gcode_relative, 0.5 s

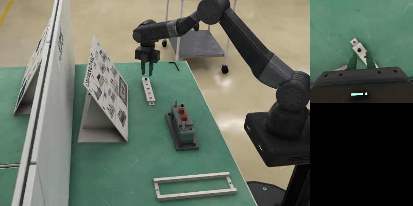R 547 -473 59, 0 1 -100, -86 51 1, 26. Base. Camera 797 1026 917, -16 -81 -56, -99 17 4

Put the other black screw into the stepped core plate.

G91 G1 X2.2 Y-7.2 Z-8.8
